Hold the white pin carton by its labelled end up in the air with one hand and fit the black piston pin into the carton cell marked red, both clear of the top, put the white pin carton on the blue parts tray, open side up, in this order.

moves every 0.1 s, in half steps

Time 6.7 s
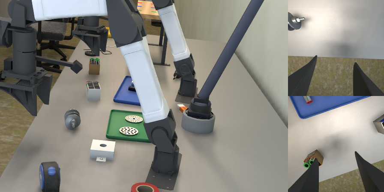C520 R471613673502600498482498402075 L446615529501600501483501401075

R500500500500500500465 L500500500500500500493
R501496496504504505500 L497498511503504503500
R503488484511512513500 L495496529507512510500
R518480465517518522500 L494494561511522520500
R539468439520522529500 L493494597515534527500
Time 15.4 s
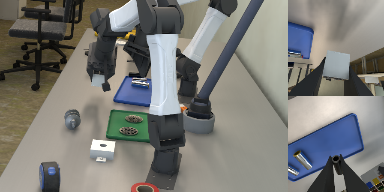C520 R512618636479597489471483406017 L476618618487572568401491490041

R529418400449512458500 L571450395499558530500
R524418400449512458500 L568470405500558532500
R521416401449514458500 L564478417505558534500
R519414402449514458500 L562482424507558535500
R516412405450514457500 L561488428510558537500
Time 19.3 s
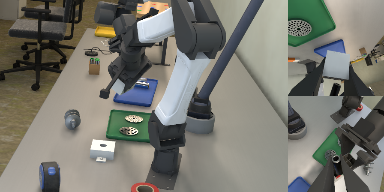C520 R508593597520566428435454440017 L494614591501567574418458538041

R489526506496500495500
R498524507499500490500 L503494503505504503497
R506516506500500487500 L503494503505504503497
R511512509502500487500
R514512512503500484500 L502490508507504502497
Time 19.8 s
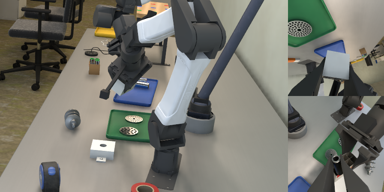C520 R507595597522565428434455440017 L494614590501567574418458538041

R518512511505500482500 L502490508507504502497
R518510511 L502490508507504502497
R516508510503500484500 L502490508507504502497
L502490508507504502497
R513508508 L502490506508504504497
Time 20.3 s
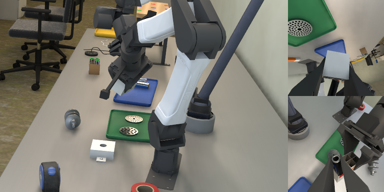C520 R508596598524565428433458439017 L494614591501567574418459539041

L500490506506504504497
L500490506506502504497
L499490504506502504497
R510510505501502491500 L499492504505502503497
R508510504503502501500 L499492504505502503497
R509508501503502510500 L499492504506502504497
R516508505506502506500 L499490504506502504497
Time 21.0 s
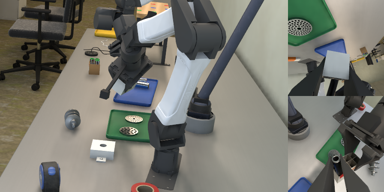C520 R509596598524565428433457439017 L494614591502567575418458539041

R524504509508502499500
R523504512 L497490505506502504497
R522506510510502493500
hold
hold
R512508505515506487500
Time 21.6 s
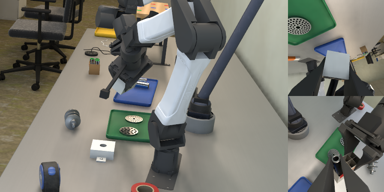C520 R509596598522566428433456440017 L494614591502566575418458539041

R502506499520512479500
R495500497519514469500
R489492499515516462500 L498494501503500503497
R487492498514516460500 L496494501504500505497
R486492496511514461500
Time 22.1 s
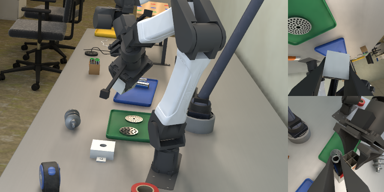C520 R508595597526567430425469442017 L494614591502566575418458539041

R484494497509512468500
R480498498506510473500
R487510500505504484500 L496492501
R494522500504498494500
R498520501
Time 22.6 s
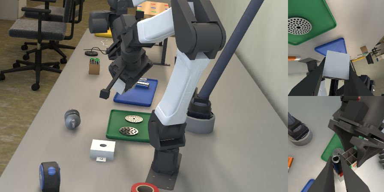C520 R506597597531567432421479443017 L494614591502566575418458539041

R500516500503496501500
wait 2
R503496501503500501500
R506478498502502499500
R511460496501502497500
R517444494
R520436491499502498500
R520436491496502501500
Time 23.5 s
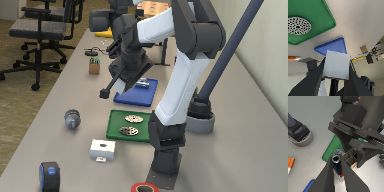C520 R507594597532567433420480443017 L494614592502565576418458539041

R517446493495500504500
R512456492
R508466491495500504500
hold
hold
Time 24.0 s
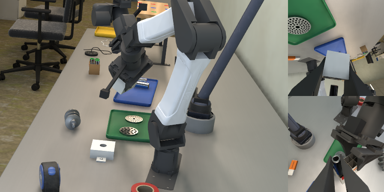C520 R508591596532567433420480443017 L494613592502565576418458539041

hold
R499484498492498513500
R495492504487494525500
R492500509483488539500
R495506512482484548500
R502510512483484545500
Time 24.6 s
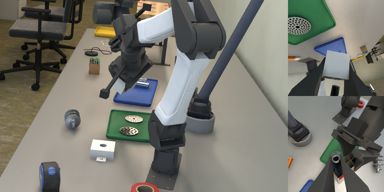C520 R508591597526567430426468441017 L494613592502565576418458539041

R502508514487488538500
R502504512491492530500
R501502510493496523500
hold
R501502508
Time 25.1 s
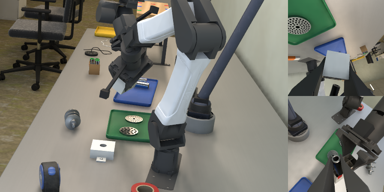C520 R509592598521566428433457440017 L494613592502565576418458539041

hold
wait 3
R491514505503502501500
R485528505505504496500
R483536506
R486540509505502496500
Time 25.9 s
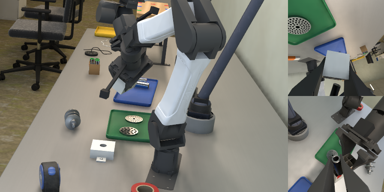C520 R508593598521567428433456440017 L494613592502565576418458539041

R493536511506502494500
R502528514508500491500 L496492501
R507520515508500491500 L497490503506500504500
R511520515509500489500 L496490506
R514518517510500486500 L496488506
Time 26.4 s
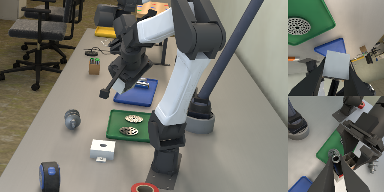C520 R508595598523567429432459439017 L494614592502566576418457539041

R516516516510500486500
hold
R515516514510502486500
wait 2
R507506510499500498500
R502498508491498505500
R509496510490498503500
R519496513494498496500
R521496514
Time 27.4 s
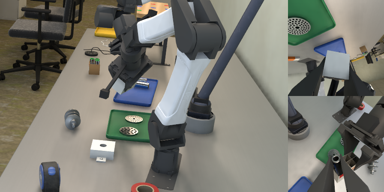C520 R509595598523566428433457440017 L494614592502566576418457539041

R521496512499500492500
R521498512
L496488506
R518498511
hold
R514498510
R508504506510504486500
R499510503516510478500
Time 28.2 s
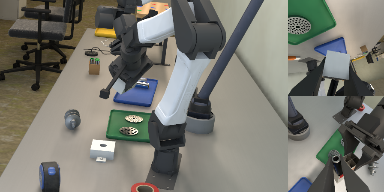C520 R509595599524565427433457440017 L494613592502565576418458539041

R494504500517514467500
R487498500514516460500
R485494500513516456500
R484494501512516458500
R481492500508514466500
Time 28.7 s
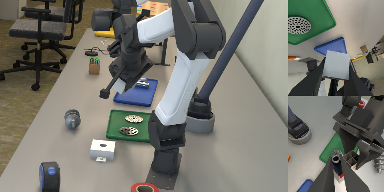C520 R507595598529565429424471442017 L494613592502565576418458539041

R481496500506512473500
R484504501503506482500
R486512502499502492500
R488512502
hold
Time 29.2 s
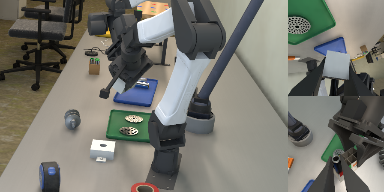C520 R505597598533564430420479444017 L494613592502565576418457539041

hold
hold
R490512503502502508500
R487524504505504515500
R483536507504504513500
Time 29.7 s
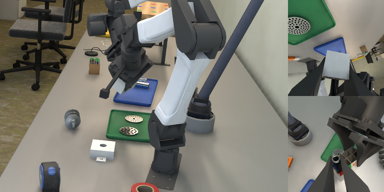C520 R505598598532564430420478443017 L494613592502565576418457539041

R484546509502502508500
R485540511501502504500
R487532511500502500500
R490526507
R494520506
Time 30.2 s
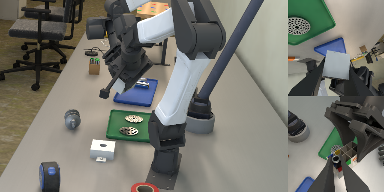C520 R503602599530565430420477444017 L494613592502565576418457539041

R497514503499500498500
R499510503
hold
hold
R499510503499500498517
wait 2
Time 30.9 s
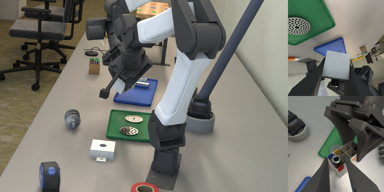C520 R503602599530565430420477444034 L494613592502565576418457539041

hold
R499500504498500501500
R502484506499500503500
R502466520499498504500
R500450546501494504500
R490440573504496513500 L499488509504498501500
R471440593505498528500 L499486517500492494500
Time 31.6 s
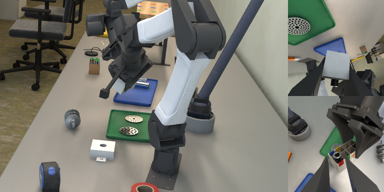C520 R501598604529565430420476445034 L494613592502565576418457539041

R463462608510502539500 L504484532496486482500
R462488617515504546500 L508482558490478470500
R459506622518504551500 L514480588487476460500
R455516628523506553500 L518482614488474456500
R454520632528508556500 L525494629488474456500
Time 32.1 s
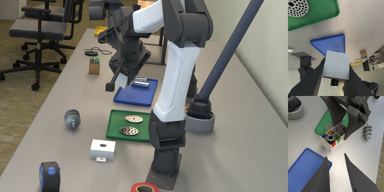C520 R494596623509574433423463449034 L496612603507569572410474534041

R456522636532508555500 L530508633486474456500
R459520635536510554500 L537524633487478460500
R467522632538510547500 L536534631489480466500
R477520619536510539500 L533544615491486473500
R487518597530510528500 L529552596494490481500
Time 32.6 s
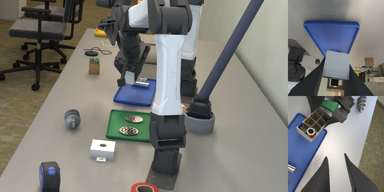C520 R487598645482583447428452449034 L502618626515573567404495527041

R494516571523506520500 L522554569494494487500
L515548541496496493500
L508534525499498496500
R503508516 L504520520502498499500
R504506511506500504500 L502510518
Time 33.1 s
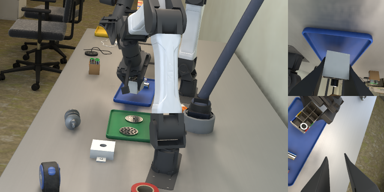C520 R486599651477585453430452447034 L505626629518576562403502526041

L502508518
hold
R505504509
hold
L502514512
L499518517503498503500
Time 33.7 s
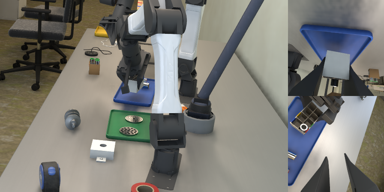C520 R486600651476585453430452448034 L504626630518575564403501526041

L499526521
L500540525504500505500
L504548524503500503500
L507554517
L511552509500500500500
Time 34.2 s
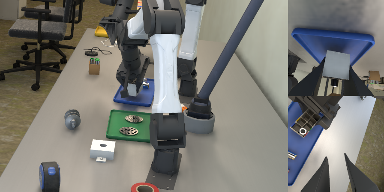C520 R486600651476585453430452448034 L504631632517575564403500526041

L511546503499500498500
L511536503499500498500
L509528503499500498500
L509524503
hold
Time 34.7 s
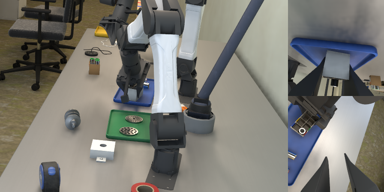C520 R486600651476585453430452448034 L505634632517575564403501526041

hold
L509520503499502498521
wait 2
L509520501
L509518501
L507506502
L506490500
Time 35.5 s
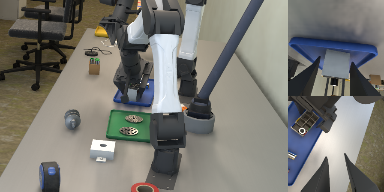C520 R486600651476585453430452448034 L505634632517575564403500526062

L504468492
L503442482495504497500
L501404470492504496500
L500366462494504496500
L499330465501504497500
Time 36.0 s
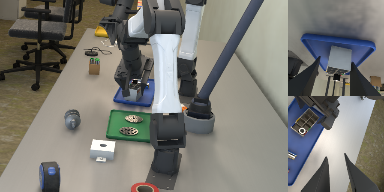C520 R486600651476585453430452448034 L505628629519578559403503526062

L493316471509504501500
L488330483516502503500
L487364492516502505500
L493410492511502503500
hold
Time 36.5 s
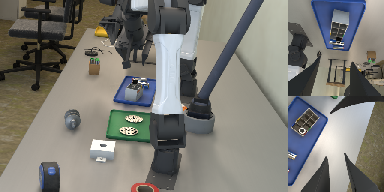C520 R486600651476585453430452448034 L503603628516573566403498526062

hold
hold
hold
hold
hold
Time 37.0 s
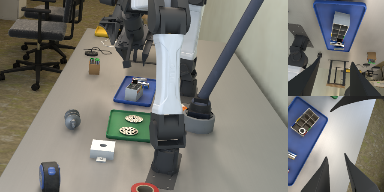C520 R486600651476585453430452448034 L503604627517574565403499526062

hold
L496470499
hold
hold
hold
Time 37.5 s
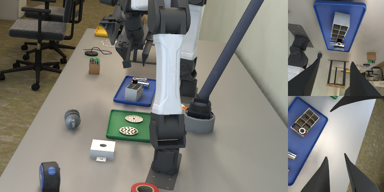C520 R486600651476585453430452448034 L503604627517574565403499526062

done
